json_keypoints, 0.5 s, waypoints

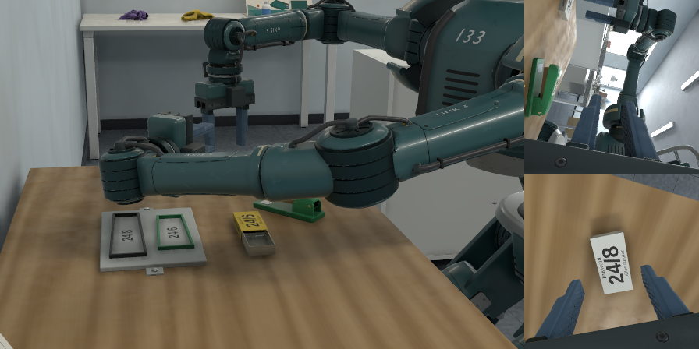R 406 -363 68, -1 2 -100, -89 -46 0, 64. L 485 -46 158, -58 -81 0, 0 0 100, 24. Base. Camera 613 1060 445, -18 -94 -29, -98 19 1
{"right": {"points": [407.3, -365.0, 187.5, 443.8, -343.7, 67.6, 369.1, -382.5, 67.5]}, "left": {"points": [554.2, 52.0, 158.0, 484.6, -45.8, 179.7, 484.5, -45.6, 135.8]}, "base": [0.0, 0.0, 0.000]}

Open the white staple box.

{"right": {"points": [403.8, -363.6, 145.0, 441.8, -344.6, 25.2, 366.0, -381.0, 24.8]}, "left": {"points": [555.0, 51.8, 158.8, 485.1, -45.8, 180.3, 485.3, -45.8, 136.4]}, "base": [-0.2, 0.0, 0.000]}
